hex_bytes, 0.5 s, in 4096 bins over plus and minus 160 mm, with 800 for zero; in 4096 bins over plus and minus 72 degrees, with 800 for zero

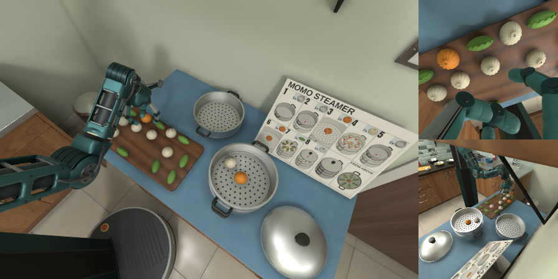R -244 617 446, 1 99 -14, 11 -14 -98, 57, tips 0 29 106, 35 20 152, -35 20 152. Base. Camera 739, 1 87 49, 100 -1 0

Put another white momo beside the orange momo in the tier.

4F75C3A417688038039D8800800800800800800800800800800800800
